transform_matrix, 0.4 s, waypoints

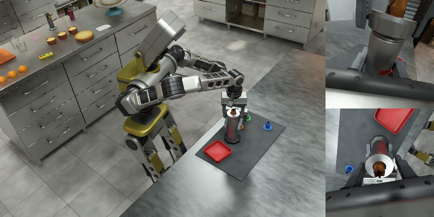R 464 19 173, 0 0 -100, -92 -39 0, 69. L 467 2 102, 17 -98 -9, -98 -17 1, 51. Base. Camera 825 -1008 1157, -45 61 -65, 85 51 -12
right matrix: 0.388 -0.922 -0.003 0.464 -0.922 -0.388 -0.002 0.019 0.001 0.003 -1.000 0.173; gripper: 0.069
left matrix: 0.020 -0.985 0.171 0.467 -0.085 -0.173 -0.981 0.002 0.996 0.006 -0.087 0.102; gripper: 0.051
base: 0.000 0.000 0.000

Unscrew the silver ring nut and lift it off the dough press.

right matrix: 0.951 -0.308 0.000 0.464 -0.308 -0.951 -0.002 0.019 0.000 0.002 -1.000 0.173; gripper: 0.049
left matrix: 0.018 -0.985 0.172 0.467 -0.085 -0.173 -0.981 0.002 0.996 0.003 -0.087 0.103; gripper: 0.041
